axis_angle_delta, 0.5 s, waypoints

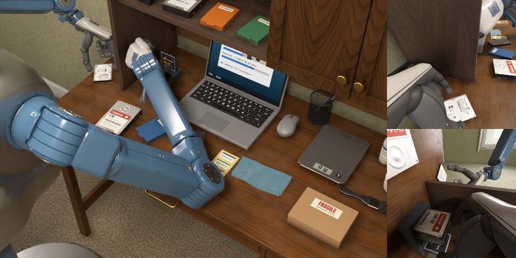R 764 34 874, 82 0 -58, 0 100 0, 58, tips 21 12 177, 22 121 178, 9 62 105, -14 57 94, -30 55 85. L 701 257 797, -35 -28 -89, -65 76 1, 51, tips 21 -17 177, 21 -116 178, 9 -62 105, -14 -57 93, -31 -56 84. Camera -465 -1047 2204, 56 42 -72, 58 -82 -3

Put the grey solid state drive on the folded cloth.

right position: 6.8 0.5 -2.6; rotation: 0.59 -0.48 0.65 0.3; gripper: 5.8; thumb: 0.0 0.0 0.0; index: 0.0 0.0 0.0; middle: 0.0 0.0 0.0; ring: 0.0 0.1 0.0; little: 0.0 0.0 0.0
left position: 0.0 -0.1 -1.0; rotation: -0.39 -0.25 -0.89 1.1; gripper: 5.1; thumb: 0.0 0.0 0.0; index: 0.0 0.0 0.0; middle: 0.0 0.0 0.0; ring: 0.0 0.0 0.0; little: 0.1 0.0 -0.1
